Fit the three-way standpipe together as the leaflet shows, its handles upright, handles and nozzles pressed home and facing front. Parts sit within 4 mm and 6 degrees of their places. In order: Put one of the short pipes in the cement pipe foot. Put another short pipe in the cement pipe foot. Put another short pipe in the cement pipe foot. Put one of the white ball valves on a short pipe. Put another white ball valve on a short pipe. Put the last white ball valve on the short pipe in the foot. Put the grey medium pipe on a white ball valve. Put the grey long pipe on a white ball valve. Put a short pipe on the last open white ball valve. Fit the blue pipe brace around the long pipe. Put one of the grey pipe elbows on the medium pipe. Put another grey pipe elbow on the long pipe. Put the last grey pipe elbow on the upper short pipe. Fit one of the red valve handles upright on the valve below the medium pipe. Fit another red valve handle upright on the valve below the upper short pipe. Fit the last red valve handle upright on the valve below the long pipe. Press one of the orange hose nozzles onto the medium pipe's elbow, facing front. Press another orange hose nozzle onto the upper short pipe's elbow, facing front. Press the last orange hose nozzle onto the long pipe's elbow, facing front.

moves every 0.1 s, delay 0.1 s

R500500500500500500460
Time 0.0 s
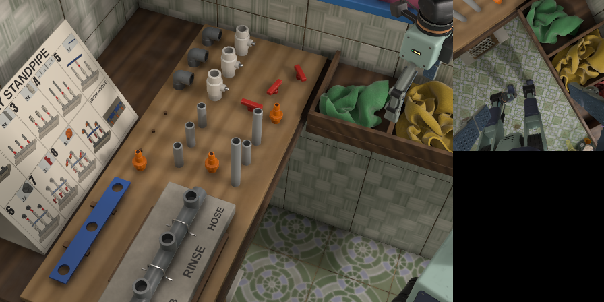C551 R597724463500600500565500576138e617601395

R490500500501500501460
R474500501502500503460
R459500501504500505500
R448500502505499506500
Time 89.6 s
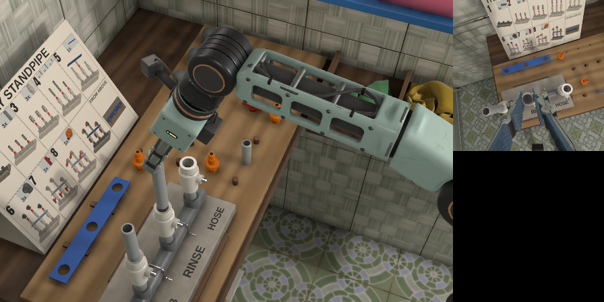C551 R478701409462591518543500590020e581652357

R500509500
R500510499
R500510499
R500510499
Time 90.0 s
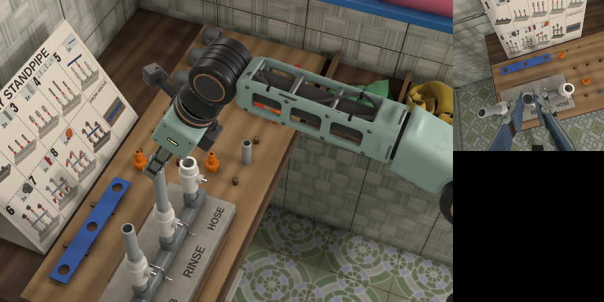C551 R478705409462591518543500590020e582652357

R500507500
hold
hold
hold
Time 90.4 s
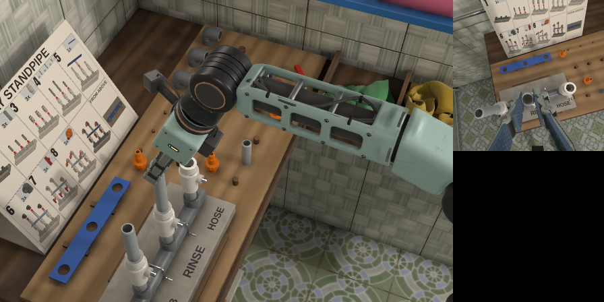C551 R478708409462591519543499590020e582651357

R500501500500500500518
hold
hold
hold
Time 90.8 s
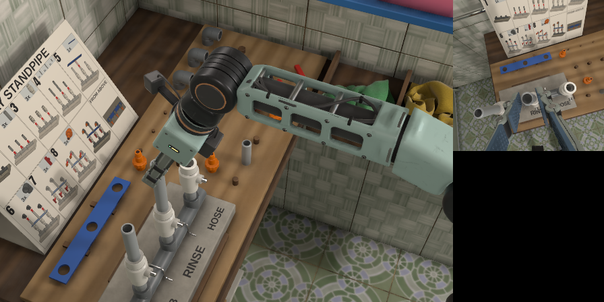C551 R478708409462591519543499590038e583651357

hold
hold
R500492500
R500478500
R502467504500501500500
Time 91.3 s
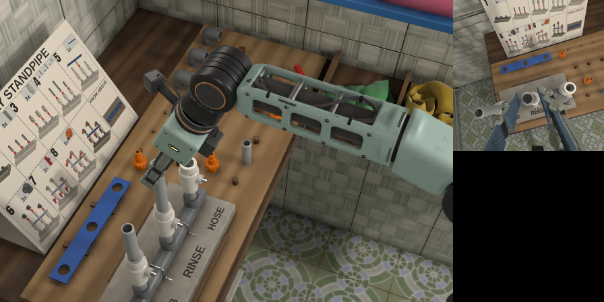C551 R477707409462590519543499590038e582651357

R506462509500504500500
R513475519500505500500
R521501528500505500500
R526524535500504500500
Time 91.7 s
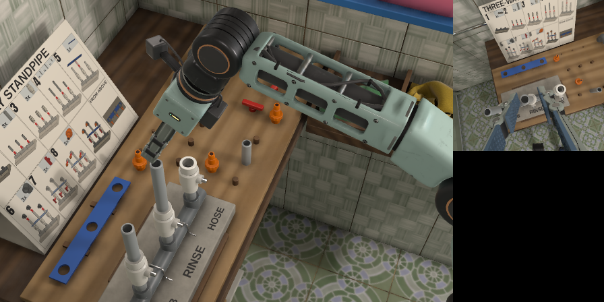C551 R480693413463590520547499588038e581652358

R526532534500503500500
R525534533
R524534531500502500500
R524536532501503499500
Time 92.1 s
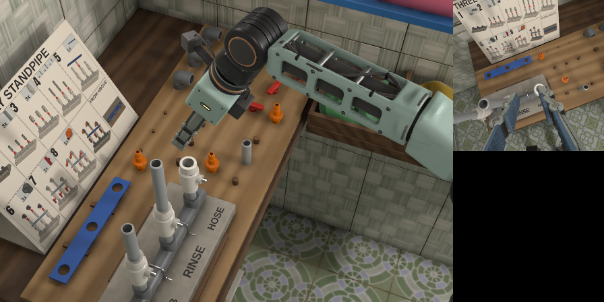C551 R493707429463591522551500586038e587651359

R523536531
R522537531500502500500
R521536531500503500500
R521537532500503500500
